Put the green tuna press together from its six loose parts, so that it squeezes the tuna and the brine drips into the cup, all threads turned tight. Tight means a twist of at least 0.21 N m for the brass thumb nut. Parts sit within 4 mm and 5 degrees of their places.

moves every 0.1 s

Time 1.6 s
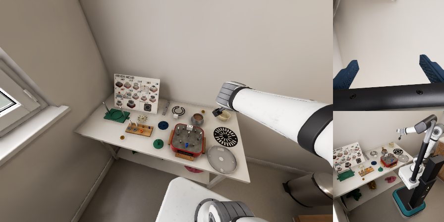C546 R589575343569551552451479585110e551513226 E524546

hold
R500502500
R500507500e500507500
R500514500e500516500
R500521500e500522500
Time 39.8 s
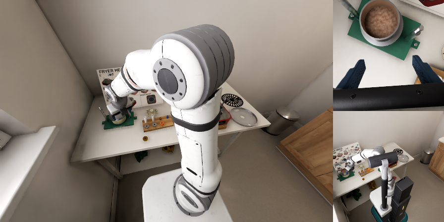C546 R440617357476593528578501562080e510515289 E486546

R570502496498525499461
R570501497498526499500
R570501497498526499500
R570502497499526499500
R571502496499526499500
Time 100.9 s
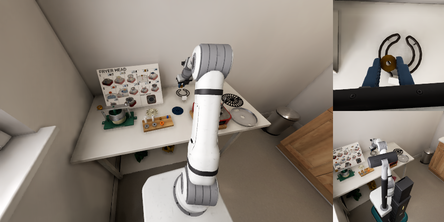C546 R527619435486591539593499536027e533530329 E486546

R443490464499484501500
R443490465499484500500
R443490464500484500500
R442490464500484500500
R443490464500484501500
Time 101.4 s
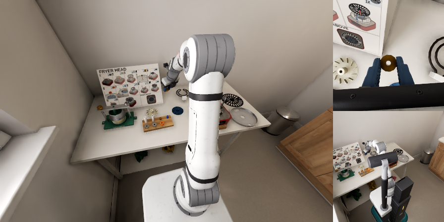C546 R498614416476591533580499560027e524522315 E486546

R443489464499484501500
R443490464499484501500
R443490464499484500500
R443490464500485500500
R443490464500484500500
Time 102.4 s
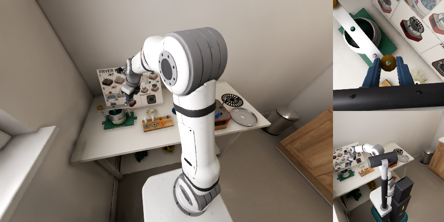C546 R442605379463592516537499593027e512517299 E486546

R471494482500492501500
R485497491499496501500
hold
hold
hold
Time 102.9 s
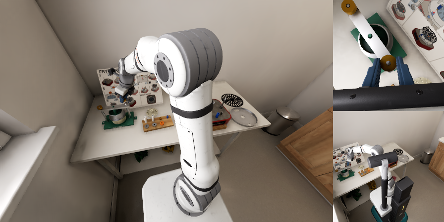C546 R437604376462592513532500595027e510517298 E486546

R502504500
R504508500
R504510499
R502508499
R501507500
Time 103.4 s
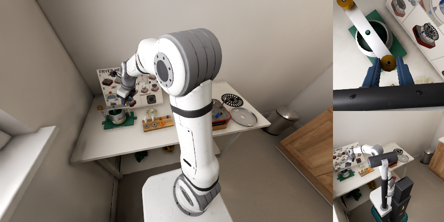C546 R438608375462592513532500595027e510517299 E486546

R500508500
R500508500
R500507500
R500504500
hold
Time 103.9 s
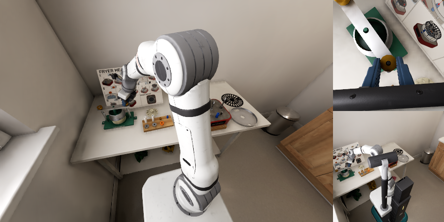C546 R438611375462592513532500595027e509518300 E486546

hold
R500501500500500500515
hold
hold
hold
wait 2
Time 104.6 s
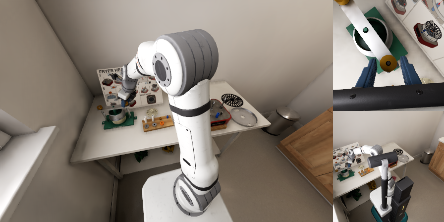C546 R438611375462592513532500595042e509518300 E486546

R500500500503489496500
R500500500508469488500
R500501500511454483500
R500501500511448482500
R501501500508447483500
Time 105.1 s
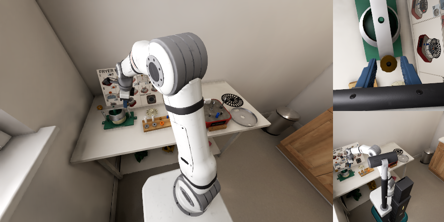C546 R438611375475597508476486596042e505520303 E486546

R500500500506446483500
R501501500503446484500
R501501499500446485500
R501500499500445489500
R500500500500445494500
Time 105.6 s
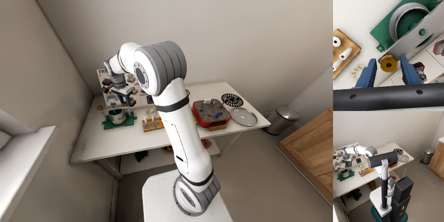C546 R439612375498600500406498534042e497524308 E486546

R500499500500445498500
R500500500500445500500
R500500500500457501500
R500500499500478500500
R500499500500494500500
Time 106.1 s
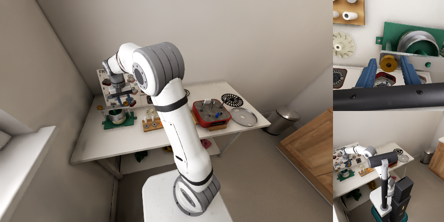C546 R438611375500600500409500458042e496525309 E486546

R500500500
hold
R500500500500500500500
hold
R500500500500500500476
hold
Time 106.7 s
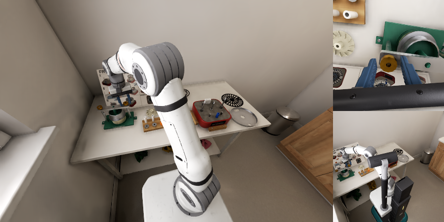C546 R438612375500600500410500457042e496525309 E486546

hold
hold
hold
hold
R500500500500502500500
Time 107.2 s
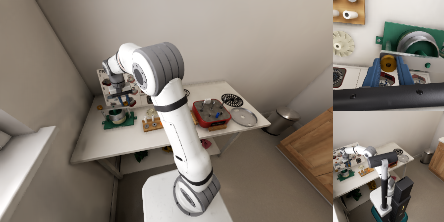C546 R438612375500600500409500457027e496525309 E486546

R500500500500506500500
R500500500500520500500
R500500500500540500500
R500500500500555500500
R500500500500561500500
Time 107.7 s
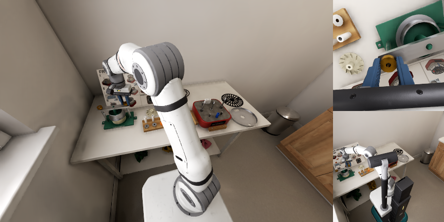C546 R438612375500600500401500517027e496525309 E486546

R500500500500562500500
R500500500500562500500
R500500500500562500500
R500500500500562500500
R500500500500562500500
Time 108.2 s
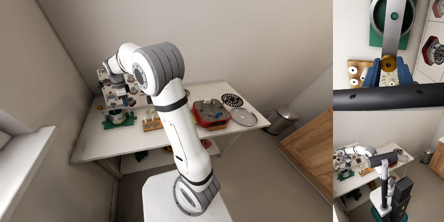C546 R439612375500600500470500595027e497525309 E486546

R500500500500562500500
R500500500500562500500
R500500500500562500500
R500500500500562500500
R500500501500562500500
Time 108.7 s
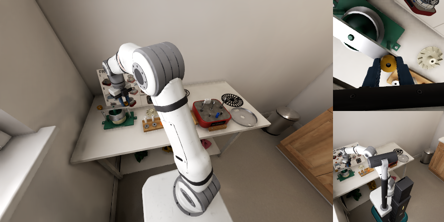C546 R439612375500600501571500571027e497525309 E486546

R500500501500562500500
R500500501500562500500
R500500501500562500500
R500500501500562500500
R500500501500562500500
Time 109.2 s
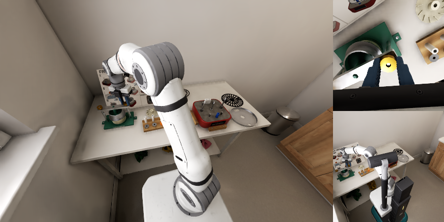C546 R438612375500600501595500470027e496525309 E486546

R500500501500562500500
R500500501500562500500
R500500501500562500500
R500500501500562500500
R500500501500562500500
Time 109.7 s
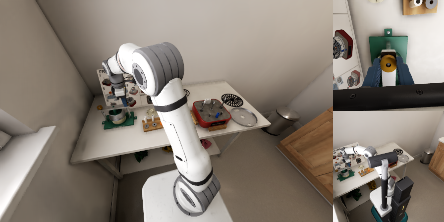C546 R438612375500600500517500401027e496525309 E486546

R500500500500562500500
R500500500500562500500
R500500500500549500500
R500500500500526500500
hold
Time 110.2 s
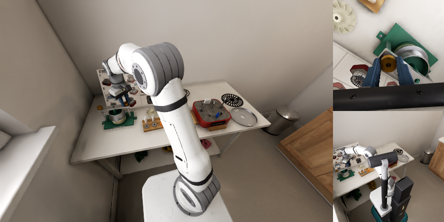C546 R438612375500600500443500418027e496525309 E486546

hold
hold
R500500500500500500511
hold
hold
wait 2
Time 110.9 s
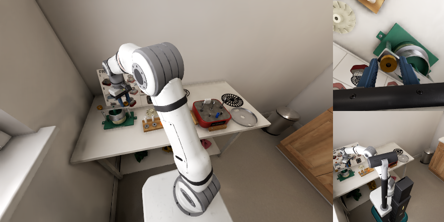C546 R438612375500600500443500418038e496525309 E486546

hold
R500500500500487500500
R500500500500465500500
R500500500500448500500
R500499500500441500500
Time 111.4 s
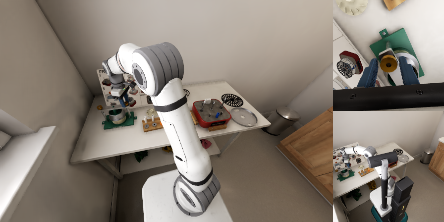C546 R438612376500600500491500400038e496525309 E486546

R500499500500440500500
R500499500500440500500
R501500500500440500500
R501500500500440500500
R500500500499440500500
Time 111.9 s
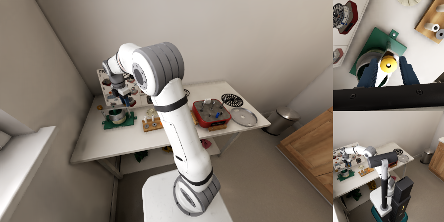C546 R439612376500600501583500444038e496525309 E486546

R500500500499440500500
R500500500500440500500
R500500499500441500500
R500499499500441500500
R500500500500440500500
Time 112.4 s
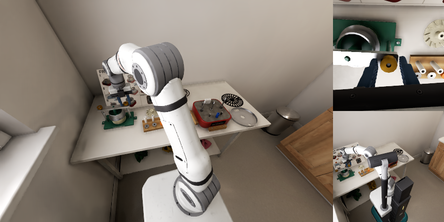C546 R438612375500600500590500544038e496525309 E486546

R500500500500440500500
R500500500500440500500
R500500500500440500500
R500500500500440500500
R500499500500440500500
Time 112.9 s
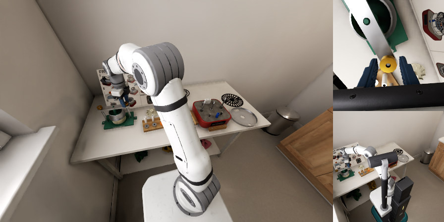C546 R438612375500600500505500600038e496525309 E486546

R500499500500440500500
R500500500500441500500
R500500500500441500500
R500500500500440500500
R500500500500440500500
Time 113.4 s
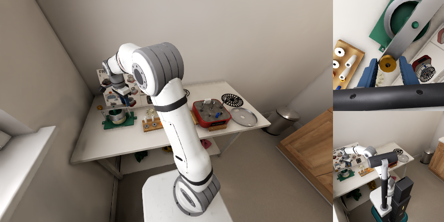C546 R438612376500600500416500554038e496525309 E486546

R501500500500440500500
R500500500500440500500
R500499500500453500480
R500499499500476500500
R500500499500493500500
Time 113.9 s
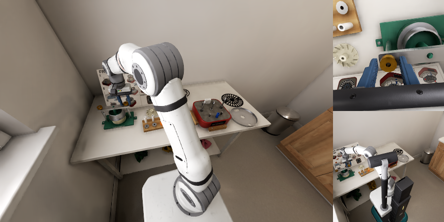C546 R438612375500600500402500482038e496525309 E486546

hold
R500500500
hold
hold
hold
R500500500500513500500
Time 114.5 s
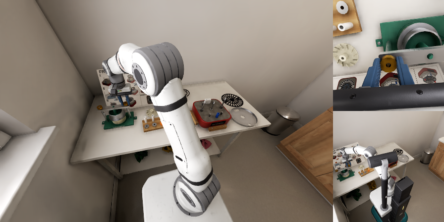C546 R438612375500600500402500482027e496525309 E486546

R500500500500535500500
R500500500500552500500
R500500500500559500500
R500500500500560500500
R500500500500560500500
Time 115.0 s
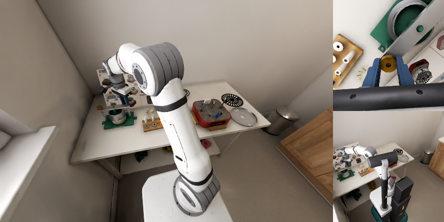C546 R438612375500600500421500561027e496525309 E486546

R500500500500560500500
R500500500500560500500
R500500500500560500500
R500500500500560500500
R500500500500560500500
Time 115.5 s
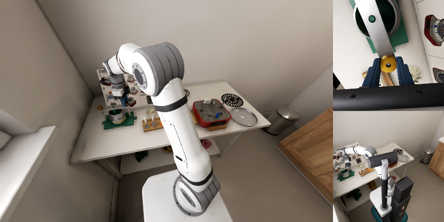C546 R438612375500600500515500599027e496525309 E486546

R500500500500560500500
R500500501500560500500
R500500501500559500500
R500500501500559500500
R500500501500560499500
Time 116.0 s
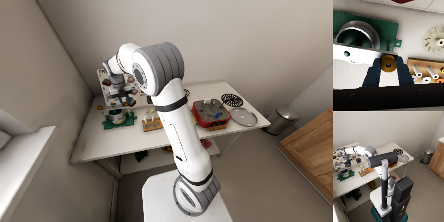C546 R438612375500600500593500536027e496525309 E486546

R500500501500560500500
R500500501500560500500
R500500501500560500500
R500500501500560500500
R500500501500560500500
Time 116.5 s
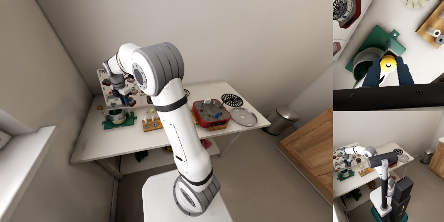C546 R438612375500600500577500436027e496525309 E486546

R500500501500560500500
R500500501500560500500
R500500501500560500500
R500500500500560500500
R500500500500560500500
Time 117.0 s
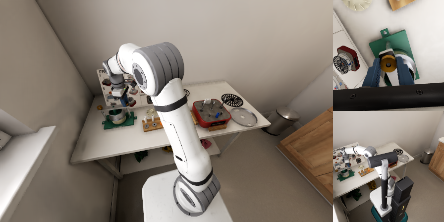C546 R438612375500600500482500402027e496525309 E486546

R500500500500547500500
R500500500500525500500
hold
hold
hold
R500500500500500500511
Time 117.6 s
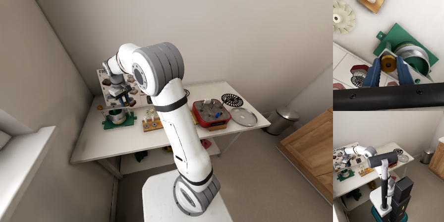C546 R438612375500600501443500418027e496525309 E486546

hold
hold
hold
hold
hold
R500499500500487500500
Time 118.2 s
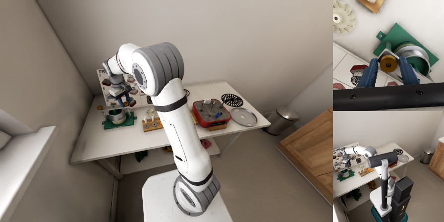C546 R438612375500600501443500418038e496525309 E486546

R500499500500464500500
R500500500500447500500
R500500500500441500500
R500500500500441500500
R500499500500441500500
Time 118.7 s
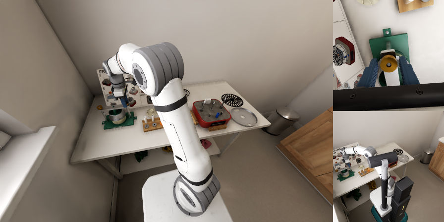C546 R438612376500600501523501403038e496525309 E486546

R501500500500440500500
R501500500500440500500
R500500500500440500500
R500499500500440500500
R500500500500440500500
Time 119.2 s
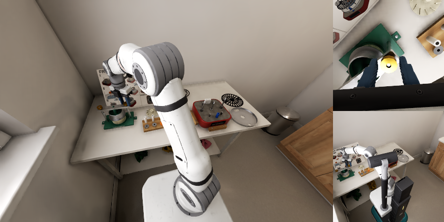C546 R438612376500600501596500472038e496525309 E486546

R500500500500440500500
R500500500500440500500
R500500499500441500500
R500500499500441500500
R500499500500440500500
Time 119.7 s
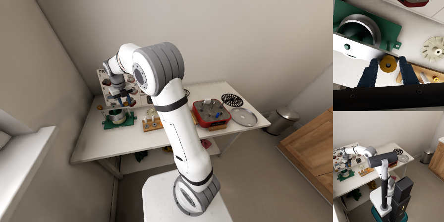C546 R438612375500600500572500570038e496525309 E486546

R500499500500440500500
R500500500500440500500
R500500500500440500500
R500500500500440500500
R500500500501440500500
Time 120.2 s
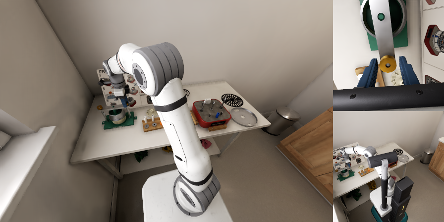C546 R438612376500600500474500597038e496525309 E486546

R500500500501440500500
R500499500500441500500
R500500500500441500500
R500500500500440500500
R500500499500440500500
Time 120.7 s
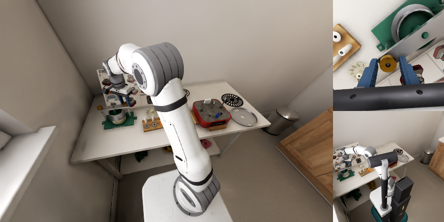C546 R438612376500600500403500525038e496525309 E486546

R500499500500453500480
R501500500500475500500
hold
hold
hold
hold
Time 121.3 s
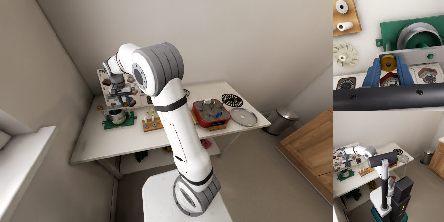C546 R438612376500600500402500482027e496525309 E486546

R500500500500513500500
R500500500500535500500
R500500500500553500500
R500500500500559500500
R500500500500560500500
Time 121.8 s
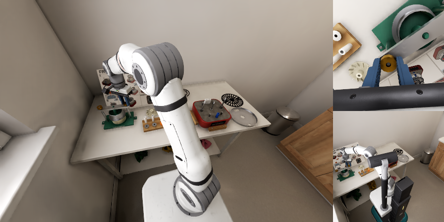C546 R438612376500600500410500543027e496525309 E486546

R500500500500560500500
R499500500500560500500
R499500500500560500500
R499500500500560500500
R499500500500560500500
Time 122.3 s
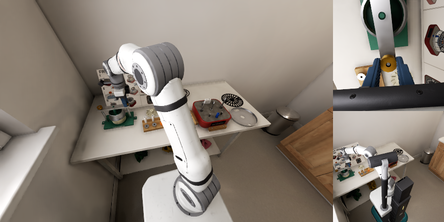C546 R439612375500600500494500600027e496525309 E486546

R499500500500559500500
R499500501500559500500
R499500501500560500500
R499500501500560500500
R499500501500560500500
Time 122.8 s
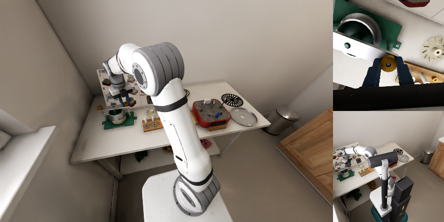C546 R438612375500600500584500555027e496525309 E486546

R500500501500560500500
R500500501500560500500
R500500501500560500500
R500500501500560500500
R500500501500560500500
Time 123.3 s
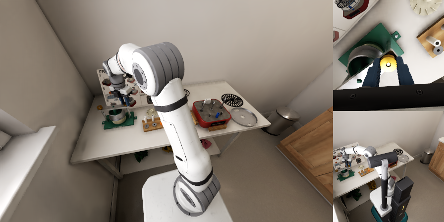C546 R438612375500600501589500454027e496525309 E486546

R500500501500560500500
R501500501500560500500
R501500501500560500500
R501500501500560500500
R501500501500559500500
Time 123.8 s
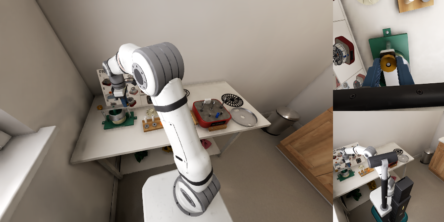C546 R438612375500600501503501400027e496525309 E486546

R501500500500559500500
R501500500500547500500
R501500500500525500500
hold
R501500500500501500500
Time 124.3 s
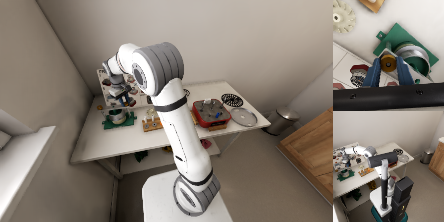C546 R438612376500600501443501418027e496525309 E486546

hold
hold
R501500500500499500511
hold
hold
hold
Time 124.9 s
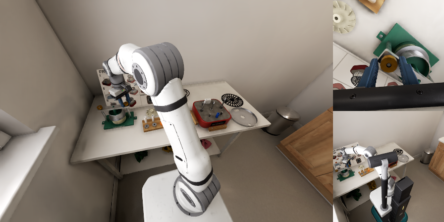C546 R439612376500600501443501418038e496525309 E486546

hold
hold
R500500500500488500500
R500500500500465500500
R500500500500447500500
R500499500500441500500
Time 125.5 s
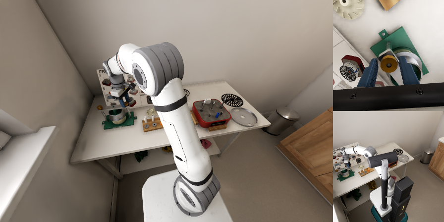C546 R439613376500600501481501402038e496525309 E486546

R500499500500441500500
R500499500499440500500
R500500499499440500500
R500500500500440500500
R500500499500440500500
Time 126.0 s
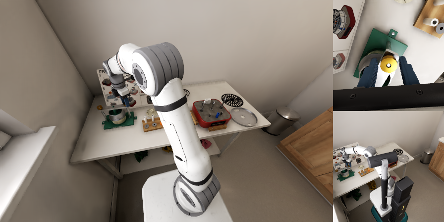C546 R438612376500600500576500435038e496525309 E486546

R500500500500440500500
R500500500500441500500
R500500500500441500500
R500500500500440500500
R500500500500440500500
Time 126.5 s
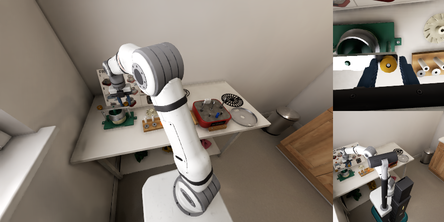C546 R438612376500600500594500535038e496525309 E486546

R500500500500440500500
R500499500500440500500
R500499500500440500500
R500500500500440500500
R500500499500440500500
